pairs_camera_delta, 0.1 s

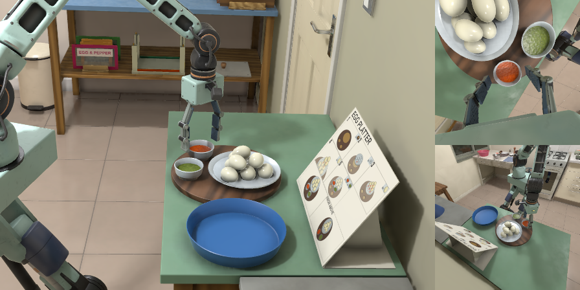R -45 -14 1600, -5 88 48, -75 28 -59, 92. Camera 819, 5 -88 -48

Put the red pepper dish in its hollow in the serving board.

position x=-4 y=-33 z=-18
